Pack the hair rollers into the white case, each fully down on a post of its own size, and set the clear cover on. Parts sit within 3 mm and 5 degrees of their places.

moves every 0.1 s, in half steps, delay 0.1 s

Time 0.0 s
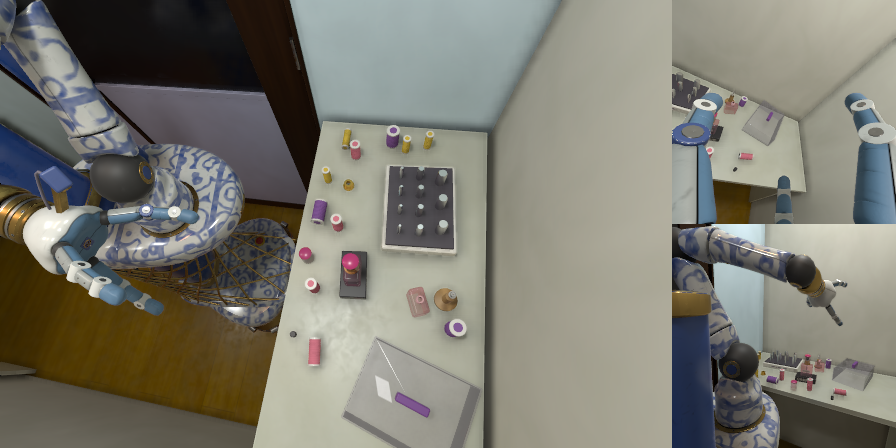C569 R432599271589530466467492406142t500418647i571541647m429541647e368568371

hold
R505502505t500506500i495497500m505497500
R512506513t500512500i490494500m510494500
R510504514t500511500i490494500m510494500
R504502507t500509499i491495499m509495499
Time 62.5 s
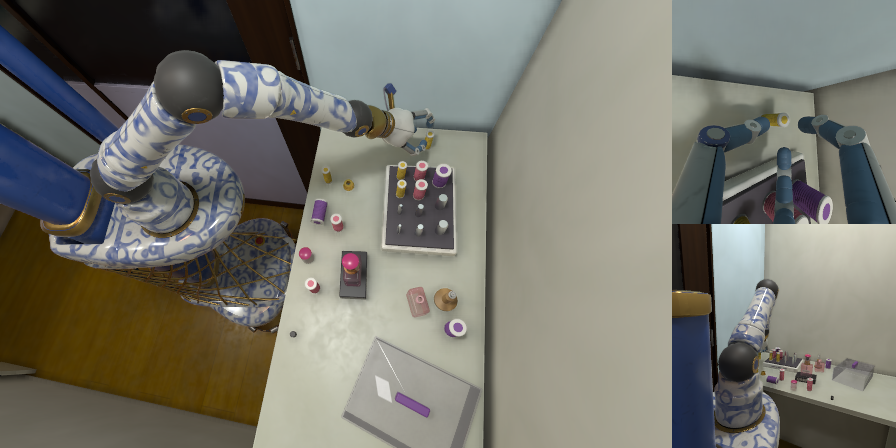C569 R535686380565568533570463438038t500473647i524513646m476514646e440590335

R533528514
R531526514t500503500i498499500m502499500
R522518511t500502499
R510508506t500504499i496498499m504497499
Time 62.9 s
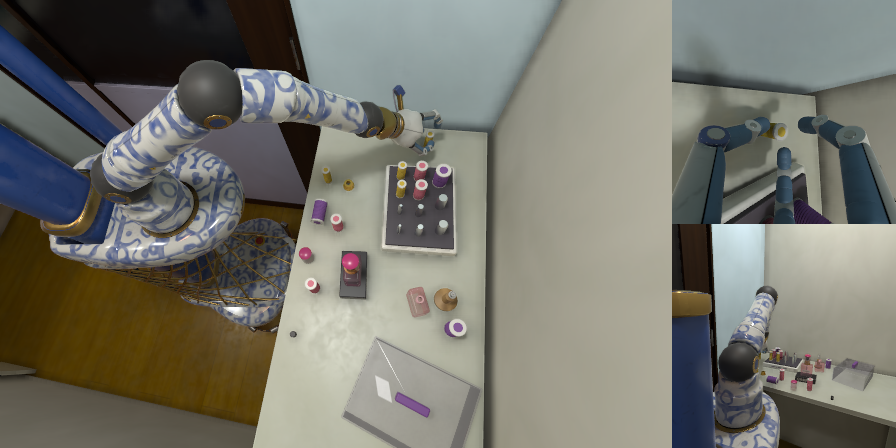C569 R542692384565569533570464438035t500475646i522513646m477513646e444597337

R503502503t500504500i497498500m503498500
R501500504i497498501m503498501
Rt500504501i497499501m503498501
Rt500504500i496498500m504498500
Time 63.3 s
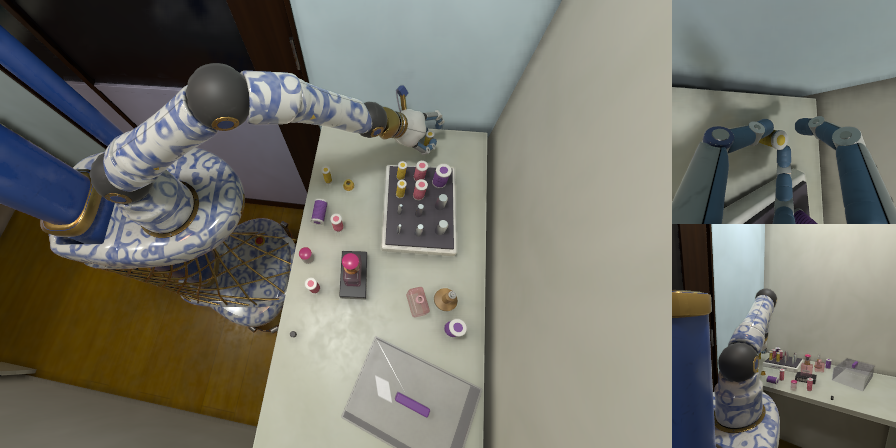C569 R543692384565569533570464438028t500479646i520511647m480511647e445598338

Rt500501499i498499499m502499499
Rt500503498i495497498m506496497
R500498500
R500488500t500504499m504496498
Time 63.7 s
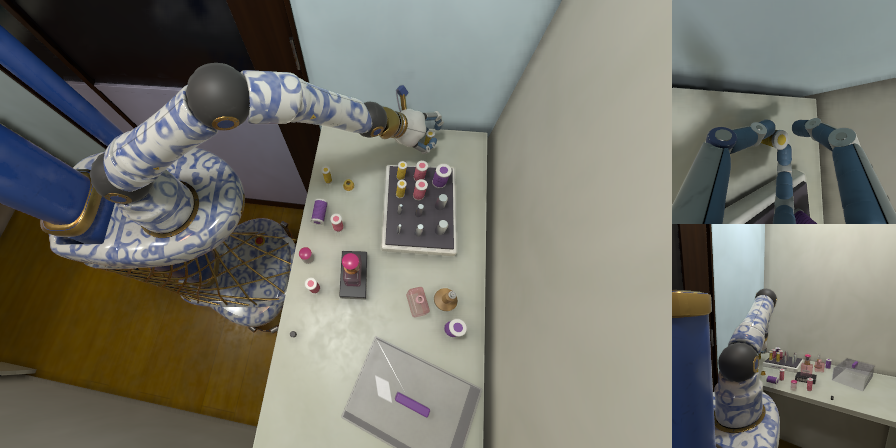C569 R543692384565569533570464438022t500480646i515509646m483511646e445598338

R499474498
R498450494
R495428491500502500500
R490414478500506500500
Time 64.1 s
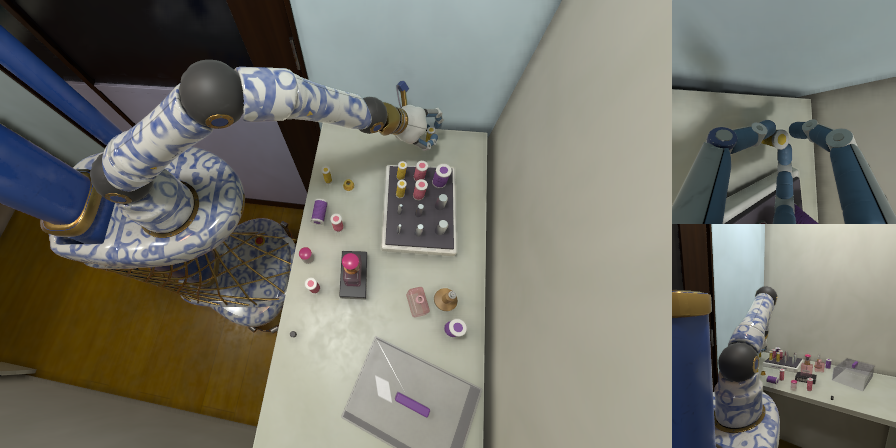C569 R543684383565568533569463438020t500481646i513508645m484511646e441592336

R483408463500508500500
R476416442500512500500
R469432428501518502500
R464450415501522502500
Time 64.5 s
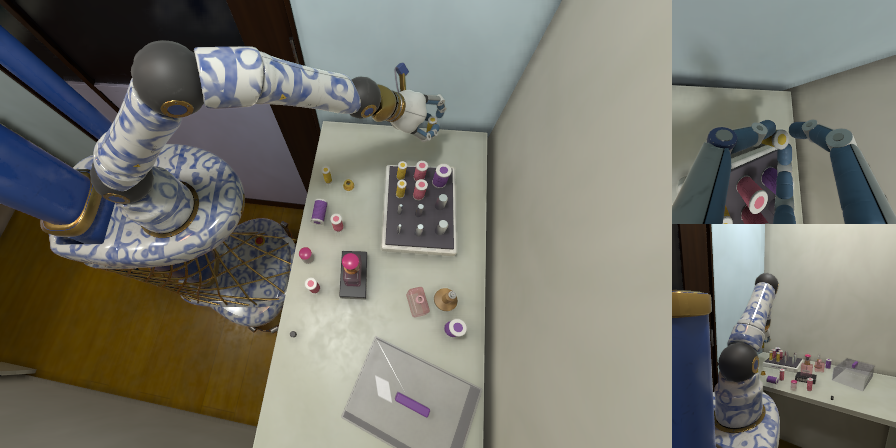C569 R538666373568568527564463433020t500481646i513508645m484511646e429579332

R459468408500524500500m502495499
R458484402498524501500
R458498404499526502500
R460510403501526502500
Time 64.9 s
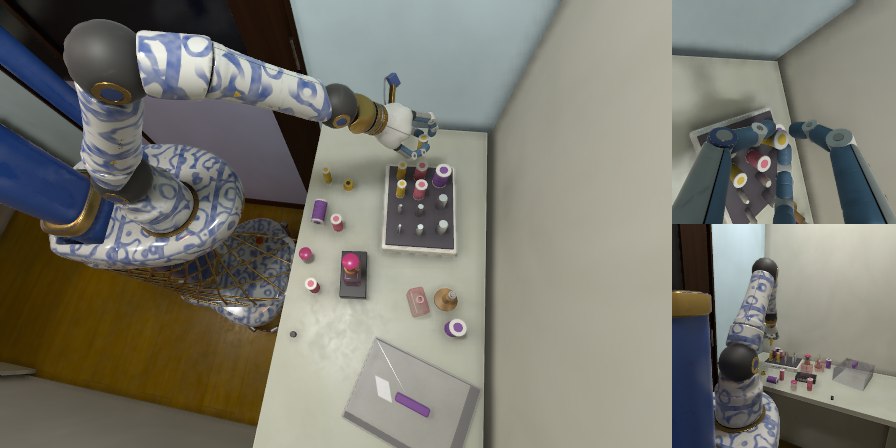C569 R528660350571569513549464421021t500481646i513508645m482510647e418571330

R461518407500526500500
R467524418498522501500
R472528437498518501500
R482526459500512500500
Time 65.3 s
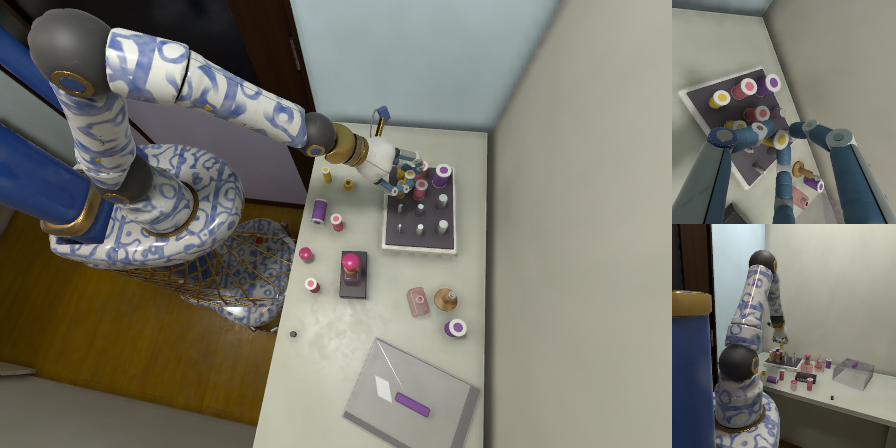C569 R521665332573569502536464414021t500481646i513508645m482510647e415568331

R492520477500508500500
R497510490
hold
hold
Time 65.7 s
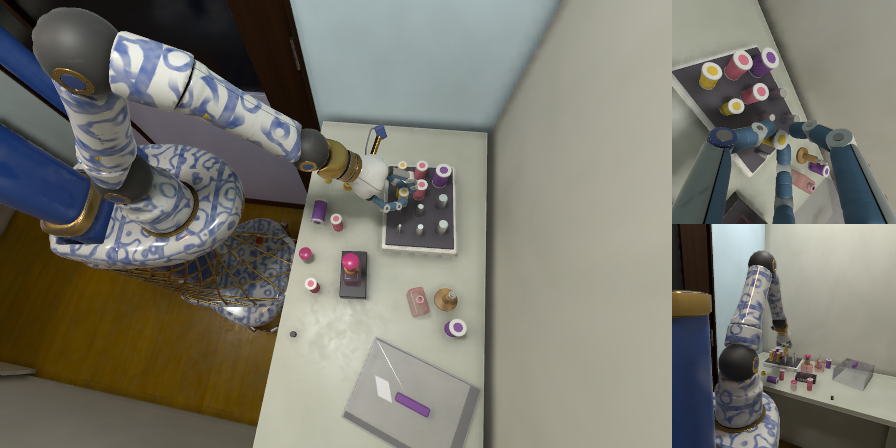C569 R520668329573569499533464413021t500481646i513508645m482510647e415569331

R498510501
R498518499
R499518498
R500514500
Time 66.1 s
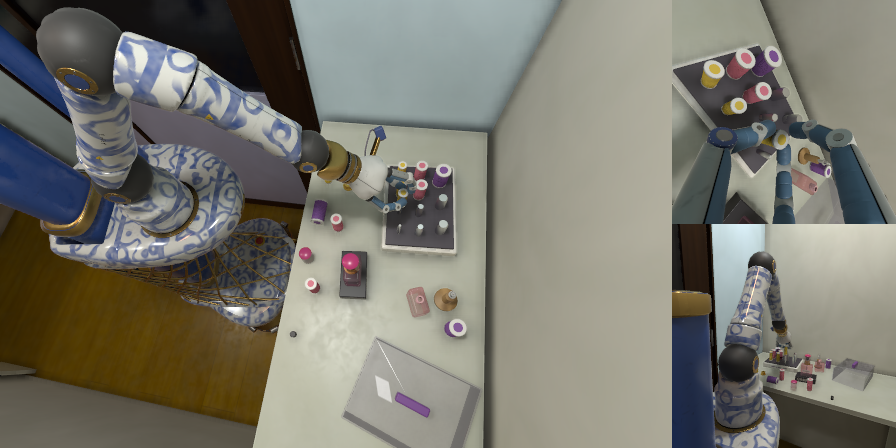C569 R520671329573569499533464413021t500481646i513508645m482510647e417570332

R500516500e511508511
R500524500e514510513
R499532502e521514507
R498536501t500502499m503497498
